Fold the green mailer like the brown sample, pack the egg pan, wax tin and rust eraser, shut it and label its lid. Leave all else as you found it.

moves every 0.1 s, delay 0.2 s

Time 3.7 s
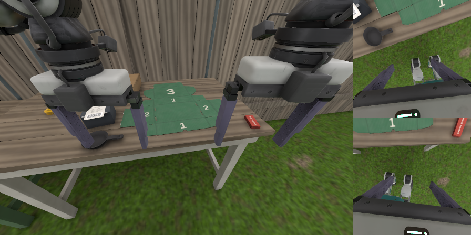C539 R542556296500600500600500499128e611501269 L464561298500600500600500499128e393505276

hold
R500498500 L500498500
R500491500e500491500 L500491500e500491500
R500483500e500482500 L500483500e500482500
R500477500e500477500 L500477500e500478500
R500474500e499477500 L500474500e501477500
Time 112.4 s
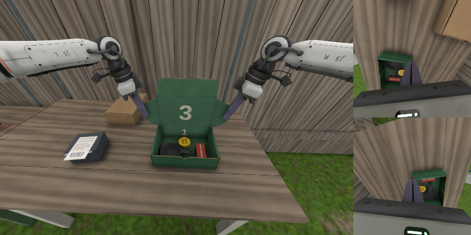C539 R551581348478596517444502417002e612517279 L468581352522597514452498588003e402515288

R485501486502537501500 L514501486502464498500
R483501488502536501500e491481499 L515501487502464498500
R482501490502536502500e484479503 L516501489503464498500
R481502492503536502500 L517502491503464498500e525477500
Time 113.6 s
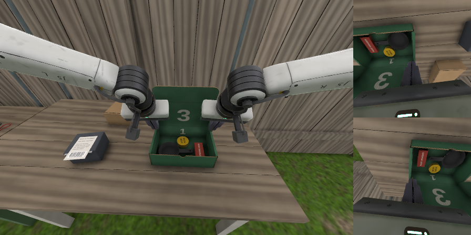C539 R536585338504584554401498511002e599502279 L478586340500585553400502497003e414495283

R493510496514499500500e488502510 L494510494514499500500e500511509
R493511497514499500500e485505513 L494510495514499500500e502516513
R493512497514499499500 L494510497514499500500e507515513
R494511497513499499500 L495509497513499500500e511514513
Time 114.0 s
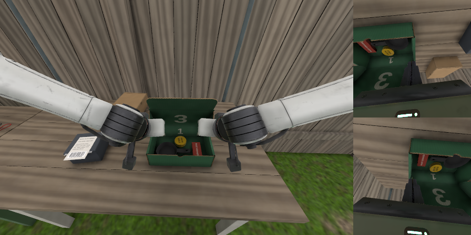C539 R533590337503571571400496508002e595503283 L475591337500571570400503497003e414499286

R496507498508499500500 L498505498508499499500
L500501500
R499501500 L501499501500500500500
hold
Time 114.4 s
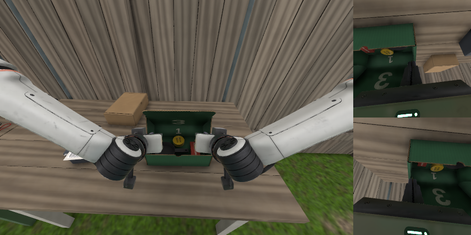C539 R531592336503561579400495507002e590507288 L473593337499562579400504496003e417503290

R500500500500500500500
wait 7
R500500500500500500520
hold
hold
hold
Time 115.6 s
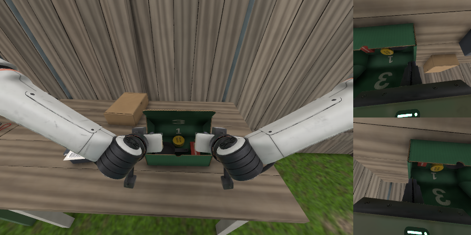C539 R531592336503562579400496507002e590507288 L473593337499562578400504496003e417503289

hold
R500498491496499500500
R501496476489498499500
R501494466484498499500e513481482
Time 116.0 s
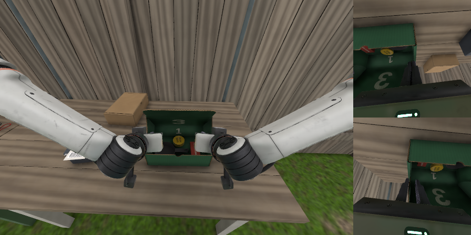C539 R531592336503562578400496507022e591506287 L474593337499562578400504496003e417503289

R502493464482498499500e514481479
R515489476481496498500e530487470
R536483493480493496540
R541475504481487494540
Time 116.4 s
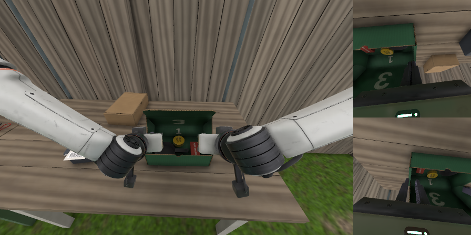C539 R533589322502579562400499504022e600499277 L474593337499562578400504496003e417503289

R531468505483480493540e533509471
R519462505485474491540e518510487
R510459504487468490539
R503457504488464489500
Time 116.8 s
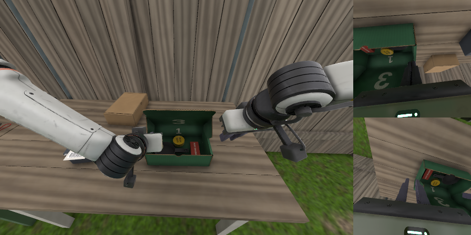C539 R547577323498592539402506481037e616502264 L474593337499562578400504496003e417503289

R499456505489463489500
R492460508489463490500
R481469513490463491500e463486525
R468479519491464493500e453487529
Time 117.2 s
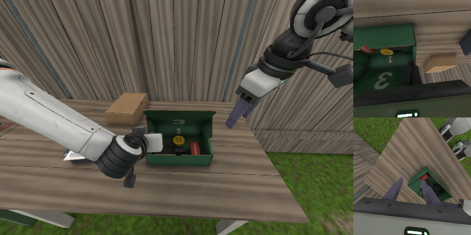C539 R547556326497598518432511428064e609499269 L474593337499562578400504496003e417503289

R457490524493466495500e446494534
R450498525494469497500e442502534
R447501523495472498500
R445502516496477499500
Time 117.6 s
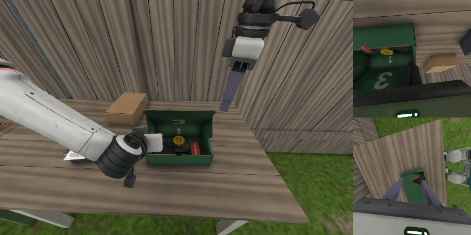C539 R533551334499600506472505404064e586497283 L474593337499562578400504496003e417503289

R444505505498487499500
R452508495
R474511488502500500500
R493514485503500501500
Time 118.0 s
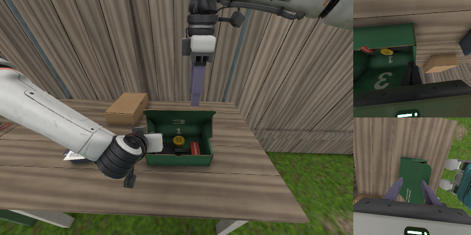C539 R507553337501600499499499400064e563500290 L474593337499562578400504496003e417503289

R501515485503500501500
R501517486502500500500
R501519488502500500500
R501521491503500500500e511499498
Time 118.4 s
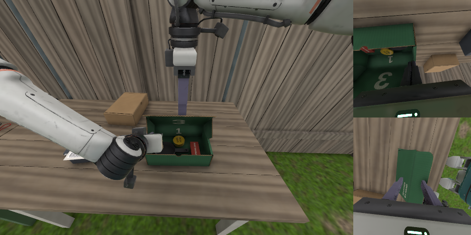C539 R505559331500600503499503400064e568499289 L474593337499561579400504496003e417503290

R501522495503500500500
R501521498502500500500
R501520502502500500500
R501517504502500500500
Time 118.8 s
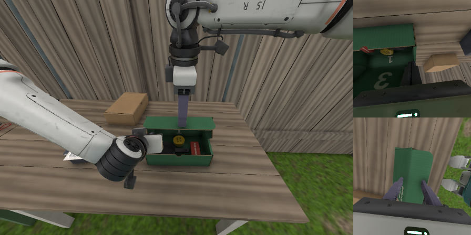C539 R505567329500600508499508400064e572500289 L474593337499561579400504496003e417503290

R501515505502500500500
R501512505
R501509503
hold
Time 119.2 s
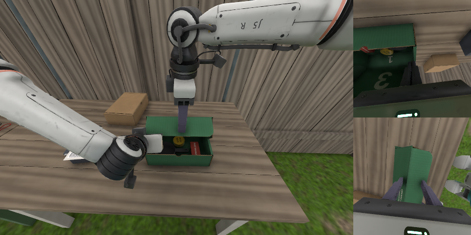C539 R505571330499599510499510401065e573502290 L474594337499561579400504496003e417503290

hold
hold
hold
R501504502500500499500
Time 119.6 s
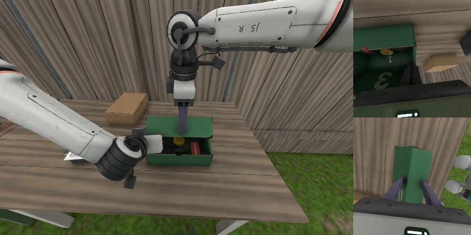C539 R505572330499600509499509400065e572502291 L474594337499561579400504496003e417503290

R501498499494500499500
R501493497487500500500
R501490497480501501500
R501491498475501500500
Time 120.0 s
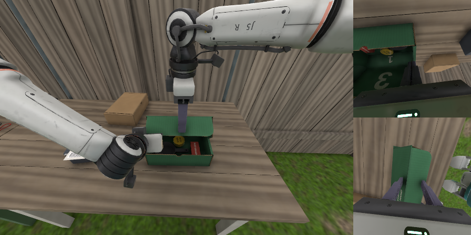C539 R505570330500600499499499400065e570504292 L474593337499562578400504496003e417503289

R500494499479500500500
R500498499
hold
hold
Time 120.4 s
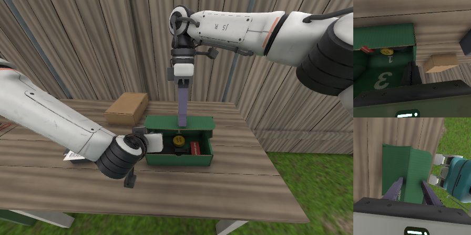C539 R505567329500596472499472404065e559511296 L474593337499562578400504496003e417503289

hold
L500500500500500500520
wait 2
R501500500499500500500
hold
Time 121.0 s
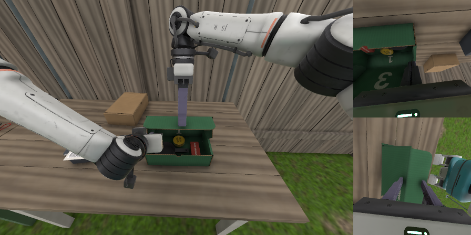C539 R505567329500596472499472404065e559511296 L474593337499562579400504496003e417503289

hold
L499499491496500500500
L497496477489501501500
L497493467484502502500e485479480
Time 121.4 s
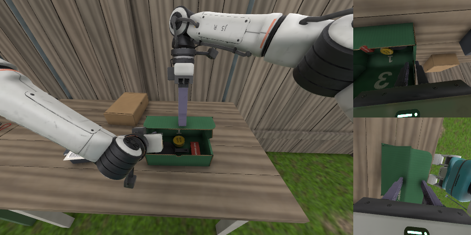C539 R505567329500596471499471404064e559511296 L473593335499563577400504496023e416502289

L497493464483502502500e485479478
L487491474482503500500
L468486492480505497500
L461485511479507494500e431523460
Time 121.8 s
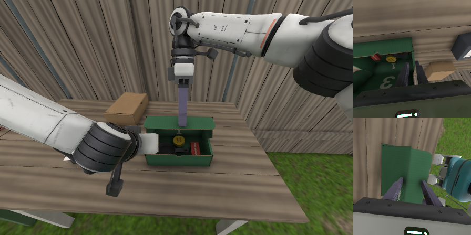C539 R505567329499596472499472404064e558511296 L470589322500580560400501499023e406495279

L470489528479506492500e453534482
L482496540480505492500e484528506
R500501500 L494500548482504492500
L501502551484503493500
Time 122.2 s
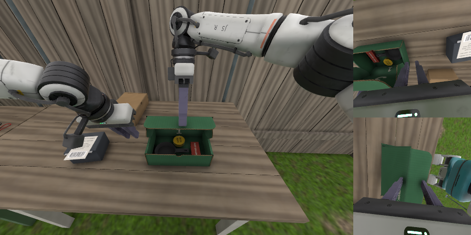C539 R505567329500596472499472404064e559511296 L458585332514594532401514505023e387506270

L503502549486502494500
L502501543488501495500
L502501527493501497500
hold
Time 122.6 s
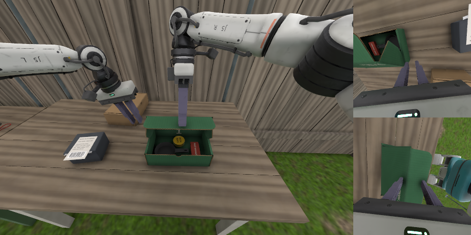C539 R505567329500596472499472404065e559511296 L458585353525596510403525503023e398514285

L500500501
hold
hold
L512507516496500497540
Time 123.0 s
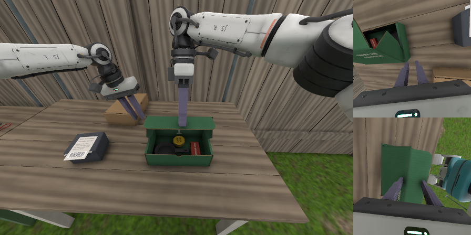C539 R505567329500596472499472404064e559511296 L458585355526596508403526504023e401515287

L524515531492500493540
L537524527493501493540
L544527513497501495540
L548528504500500497540
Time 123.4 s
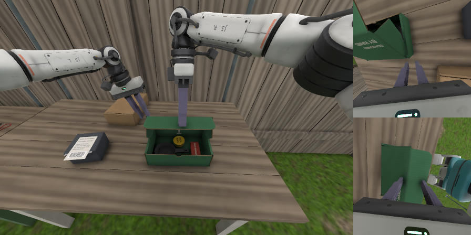C539 R505567329500596471499471404065e559511296 L467591364533594499406533502039e414523296

L548528501501499498530
L542525498501499498500
R500501500501500500500 L534520496
R500505499508500500500 L526516494500500499500
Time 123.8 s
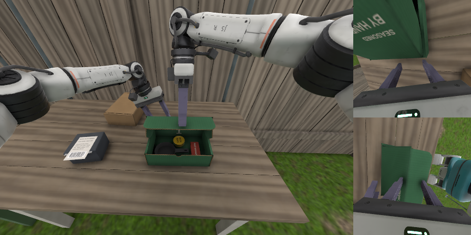C539 R505567329500596472499472404064e559511296 L489604365537593499407537501090e425530301

R500511497517500500500 L521513493e511502502
R500517495524500499500 L513507496
R500520495526500499500e529477484 L505502499
R500522496525500500500
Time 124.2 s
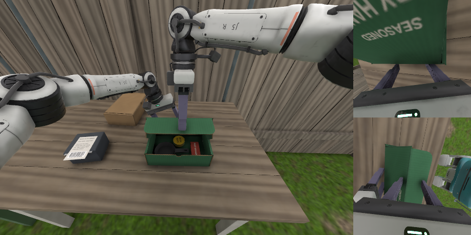C539 R505571328500600494499494400065e569505293 L496608363537593499407537501090e430531302

R500523498521500500500
R500523501516500500500 L500500500
R500523504512500499500
R500522506508500499500
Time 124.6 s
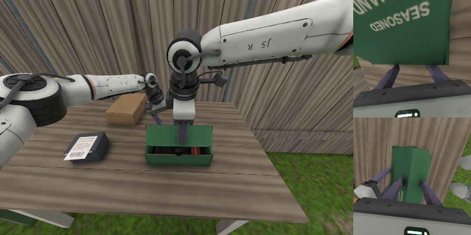C539 R505580327500597525498525403065e575499288 L496608363537593499407537502090e430532302

R500521508505499500500
R500518507503499500500
R501515504503500499500
R500513500504500499500
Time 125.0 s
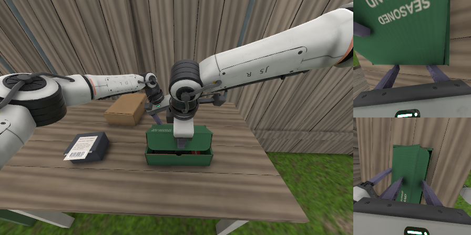C539 R505589328500594534499534406065e574500289 L496608363537593499407537501090e430532302

R500513496504500500517
R500512491493500500500
R500510487480500500524
R500511488481500500500
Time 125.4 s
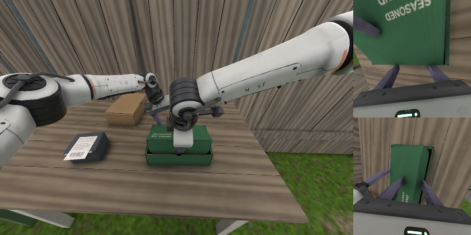C539 R505594326500595531499531405081e573501290 L497608363537593499407537501090e430531302

R501514491489500500503
R501516492
R501515494497500500500e497505503
R500513496497500500500 L500500500
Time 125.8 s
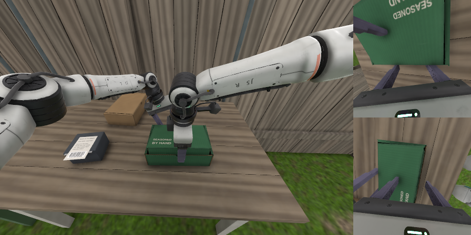C539 R505599322500598518499518402094e574507293 L497608363537593499407537501090e430531302

R500510498
R500507498
hold
R500502499
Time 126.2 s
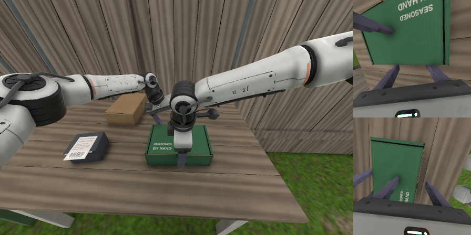C539 R505602322500599516499516401094e573508294 L497608363537593499407537501090e430531302

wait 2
R500484499
R504469501499501500460 L500497501
R518467511499503501460 L498481502
R534477521499504502460 L496464504
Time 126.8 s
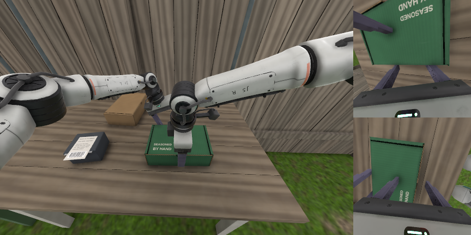C539 R505597322500599516499516401093e575506292 L497608363537593499407537501090e430531302

R545485528499506504500 L494457505
R548490530499507504500e538505488 L495459505
R549492530500506503460 L497474503
R549491530500506503460
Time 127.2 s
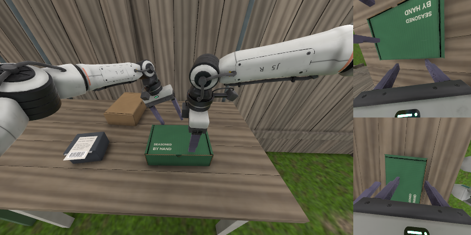C539 R520588331496599514491514401066e590507288 L495593365537593499407537501090e430524301

R549492531499507503460
R549491531499507503460
R549491530500507503460
R545492528500506503466
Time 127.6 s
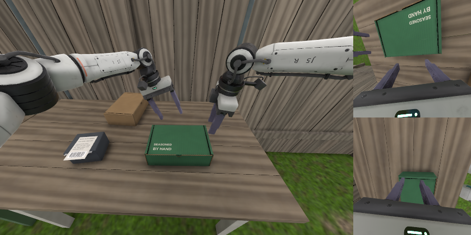C539 R544584346492599513479511403035e602511283 L494589365537593499407537501090e431523301

R528495517500504502500
R510499506e501498498
hold
hold
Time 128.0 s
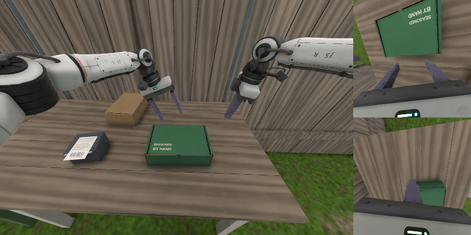C539 R557582354489598514473510404000e606513282 L494589365537593499407537501090e431524301

R499500500
hold
hold
R499500500
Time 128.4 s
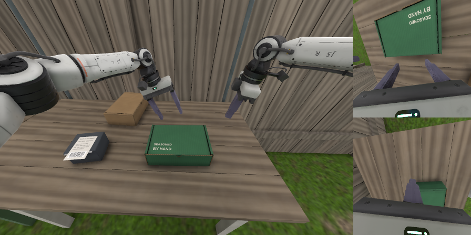C539 R557582354489598514473511404000e605513282 L494589365537593499407537501090e431523301

R499500500
hold
hold
B499500501
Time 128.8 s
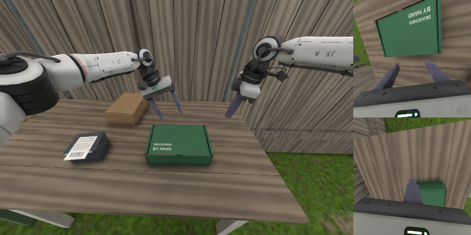C539 R556582354489598514473511404000e605513282 L494589365537593499407537501090e431523301

B494500510
B484500527
R498499499 L498499499 B473499545
R497498499 B466498556
B463498560
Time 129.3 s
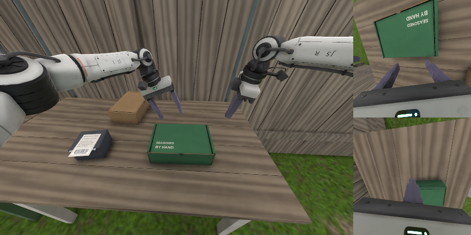C539 R556582354489598514473510404000e605513281 L494589365537593499407537501090e431523301

L500500500 B465498557
B472499547
B482499530
L502501501 B493500512
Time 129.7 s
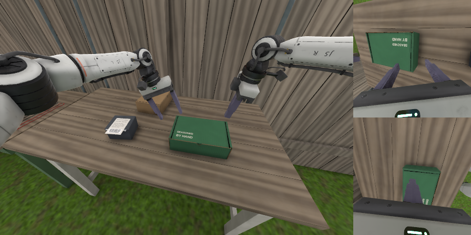C539 R556581354490598514473511404000e604513283 L494589365537593499407537501090e429523299

R503501501 L503501501
L502501501
hold
hold
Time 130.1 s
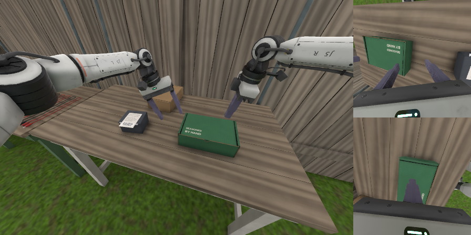C539 R556582354489598514473511404000e605513282 L494589365537593499407537501090e431523301

hold
R501501500 L498500500500498500460
R503505500 L488499497502491498460
R505510500 L478497494505483495460
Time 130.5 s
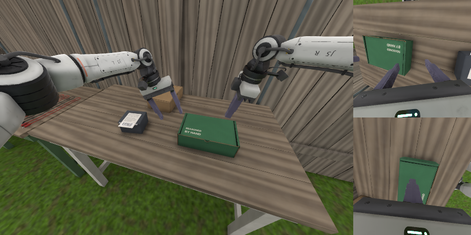C539 R556581354489598514473511404000e605513282 L494589365537593499407537501090e430523301

R505512500 L471497492506479494460
R504508500 L466496490506474493479
L460496488507469491500
L458497486508468491500e450482459
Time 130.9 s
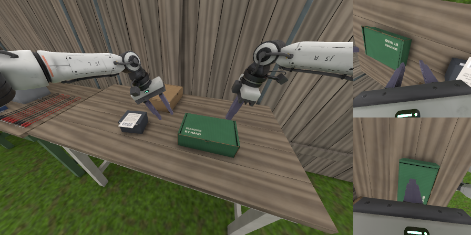C539 R559586354489598514473511404000e607515281 L482588362541589520414545476048e407516291

L461499486508470493500e462485462
L465502488507472494500e473488468
L468505489507474495500e478498476
L469506490508475497500e478514483
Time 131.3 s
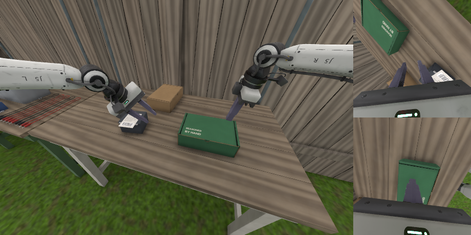C539 R559586354489598514473511404000e607515282 L467587357537581546435558451040e389509275

L466508490509472498500e476530488
L460510490511468498500e478541492
L463507492511470498500e485538497
L472504494509478499500e494527501
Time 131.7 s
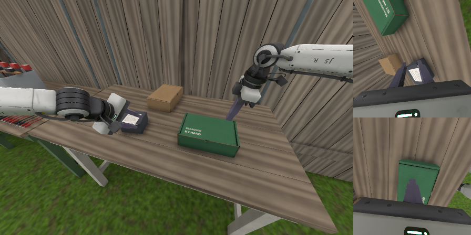C539 R559586354489598514473511404000e607515281 L452591352518572567461568438040e379521268

L479504495507483500500e498521504
L482505495506485499500e499528504
L483505495505486499500e496539501
L487504496503491500500e497530499
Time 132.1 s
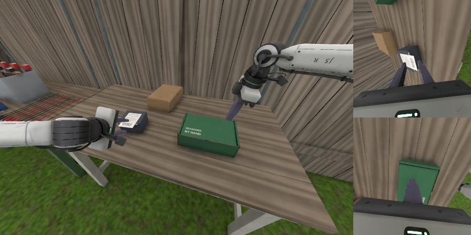C539 R559586354489598514473511404000e607515281 L439593348493562579485577438040e376533269

R500500500 Le498513499
hold
hold
L500500500
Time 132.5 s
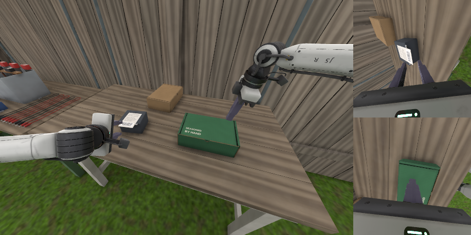C539 R559586354489598514473511404000e607515282 L436594347487559579490579439040e376541268

hold
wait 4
R501500500
hold
hold
